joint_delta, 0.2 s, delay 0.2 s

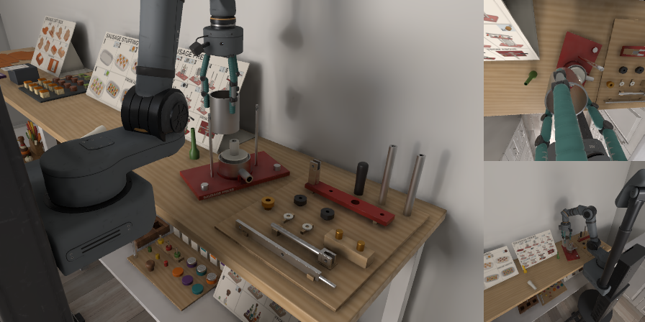R joints 0 -22 9 104 -22 79 -44, 504 112 203, -1 0 -100, 68 -74 -1, 80. Torso joints 765. Base. Camera -152 -612 546, 62 62 -47, 71 -71 0

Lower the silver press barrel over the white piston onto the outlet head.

R549504464579516442470491 B500500500
